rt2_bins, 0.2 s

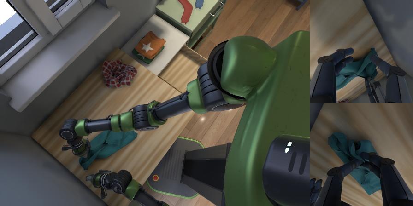R 576 17 842, 0 1 -100, 39 -92 -1, 0, tips 0 -4 141, 12 6 145, -12 6 144. L 477 135 851, 37 -2 -93, 89 31 35, 37, tips 0 28 145, 12 -26 147, -12 -27 147. Base. Camera 235 4 1918, 3 -28 -96, -98 -20 3

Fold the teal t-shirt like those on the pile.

0 128 126 128 128 127 138 255 128 128 128 128 128 128 128 128 128 137 125 125 130 133 124 193 128 126 128 128 130 128 128 129 128 128 128 128
